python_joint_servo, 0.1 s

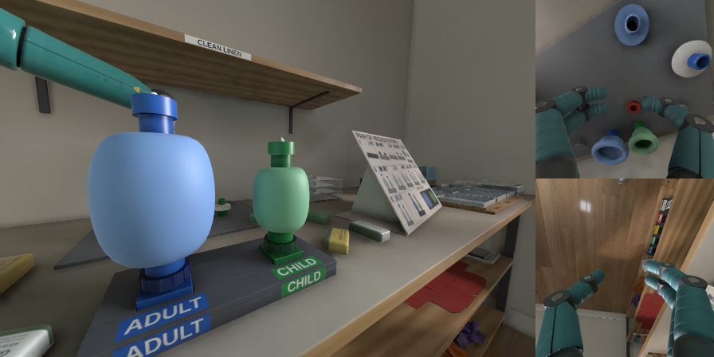R joints 113 101 -79 121 104 -85 -11, 431 -337 127, 0 0 -100, 55 84 0, 56, tips 0 -37 146, 12 36 147, -12 36 147. L joints 120 86 -98 87 -75 78 129, 554 402 83, 0 0 -100, -27 96 0, 41, tips 0 29 130, 12 -28 130, -12 -29 130. Torso joints 359. Base. Camera 181 24 183, 96 26 -11, 26 -97 0
right.servo_j([1.973, 1.760, -1.372, 2.107, 1.809, -1.486, -0.199])
right.gripper.move(0.056)
right.move_thumb(0.000, -0.037, 0.146)
right.move_index(0.012, 0.036, 0.147)
right.move_middle(-0.012, 0.036, 0.147)
left.servo_j([2.092, 1.507, -1.710, 1.512, -1.306, 1.360, 2.250])
left.gripper.move(0.041)
left.move_thumb(0.000, 0.029, 0.130)
left.move_index(0.012, -0.028, 0.130)
left.move_middle(-0.012, -0.029, 0.130)
torso.move(0.359)
base.move(0.000, 0.000, 0.000)

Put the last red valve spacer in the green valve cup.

left.servo_j([2.036, 1.417, -1.698, 1.286, -1.284, 1.350, 2.086])
left.move_thumb(0.000, 0.030, 0.130)
